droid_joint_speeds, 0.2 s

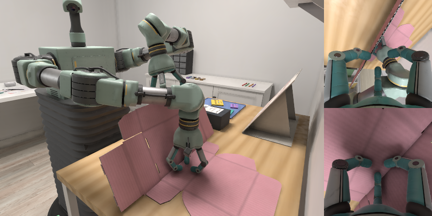R joints 88 2 -98 49 -117 99 17, 620 -14 2, 1 0 -100, -100 -1 -1, 31, tips 0 -24 133, 21 12 132, -21 11 132. L joints 107 18 -85 101 -130 116 104, 512 32 208, 32 0 -95, 47 87 16, 44, tips 0 32 133, 22 -13 130, -27 -16 132. Torso joints 262. Base. Camera 879 -479 396, -58 74 -33, 79 62 1

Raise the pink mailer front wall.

[0.00, 0.00, 0.00, 0.00, 0.00, 0.00, 0.00, 0.71, 0.000, 0.000, 0.000, 0.006, 0.005, 0.004, 0.000, 0.005, 0.000, -0.09, 0.06, 0.03, 0.44, -0.07, 0.05, 0.35, 0.67, 0.000, 0.000, 0.000, 0.013, -0.010, 0.006, 0.000, 0.000, 0.000, 0.000, 0.000, 0.000, 0.00]
